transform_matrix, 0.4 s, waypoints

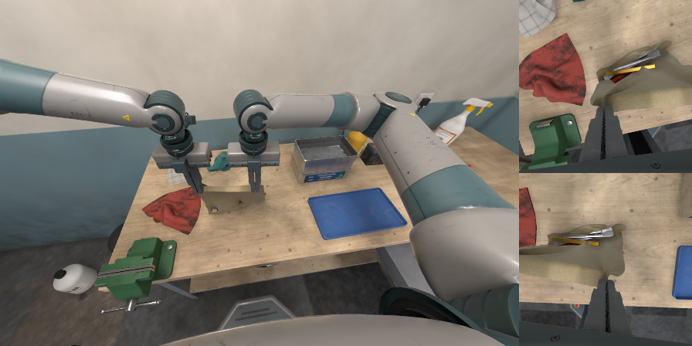R 466 -43 1135, 0 0 -100, -10 -100 0, 2. L 485 135 1135, -1 0 -100, -8 -100 0, 2. Base. Head -8 48. Camera 135 -10 1577, 66 -9 -75, -14 -99 0
right matrix: 0.995 -0.099 -0.002 0.466 -0.099 -0.995 -0.002 -0.043 -0.002 0.002 -1.000 1.135; gripper: 0.002
left matrix: 0.996 -0.084 -0.006 0.485 -0.084 -0.996 0.002 0.135 -0.006 -0.002 -1.000 1.135; gripper: 0.002
base: 0.000 0.000 0.000
head: -0.140 0.839

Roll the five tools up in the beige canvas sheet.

right matrix: 0.994 -0.084 -0.064 0.444 -0.084 -0.996 -0.002 -0.046 -0.064 0.008 -0.998 1.126; gripper: 0.000
left matrix: 0.997 -0.076 -0.006 0.458 -0.076 -0.997 0.002 0.134 -0.006 -0.001 -1.000 1.126; gripper: 0.000
